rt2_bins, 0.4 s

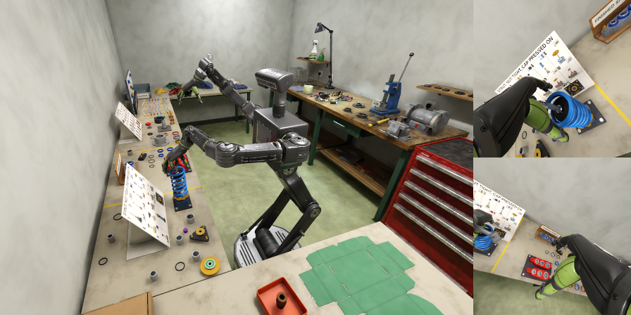R 401 -360 523, 0 0 -100, 98 -20 0, 96, tips 15 -13 123, 24 106 124, 6 106 125, -10 41 66, -22 39 60. L 551 -124 247, 0 5 -100, -100 1 0, 96, tips 15 13 123, 23 -105 125, 6 -106 126, -10 -40 66, -21 -39 60. Base. Camera 607 951 929, -30 -80 -51, -94 35 0

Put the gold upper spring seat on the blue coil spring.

0 128 128 128 128 128 128 0 128 128 128 128 128 128 128 128 128 128 128 128 128 128 128 124 164 151 127 129 128 0 128 128 128 128 128 128 128 128 128 128 128 128 128 128 128 128 128 128
